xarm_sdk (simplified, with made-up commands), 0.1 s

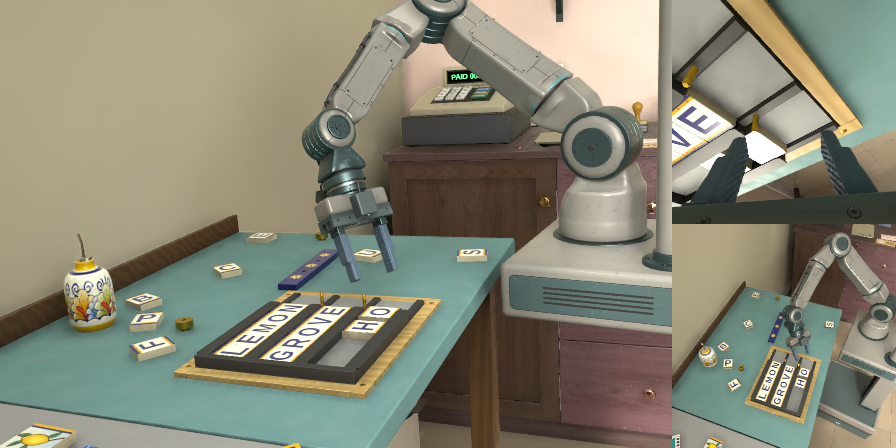R 327 348 68, -39 18 -90, -43 -90 0, 60. Base. Camera -226 1309 398, 52 -82 -22, -85 -52 -8
arm.set_servo_cartesian([326.8, 348.1, 67.9, 180.0, 25.4, -25.7])
arm.set_gripper_position(460)
base.move(0.0, 0.0, 0.0)

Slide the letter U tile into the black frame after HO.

arm.set_servo_cartesian([348.0, 308.4, 68.2, 179.9, 21.7, -50.3])
base.move(-0.1, 0.0, 0.0)
